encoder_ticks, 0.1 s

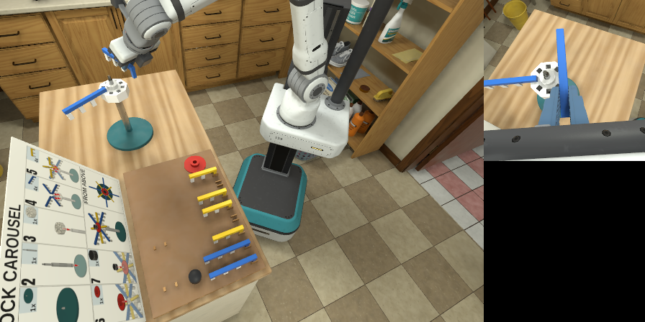R joints 46 16 93 -43 60 -96, 360 -500 1182, -24 -60 -76, -93 37 0, 11. Torso joints 494. Base. Camera 892 -51 1605, -60 -10 -80, -28 96 9
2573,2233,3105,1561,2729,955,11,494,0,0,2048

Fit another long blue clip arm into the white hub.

2616,2274,3053,1569,2709,913,0,494,0,0,2048
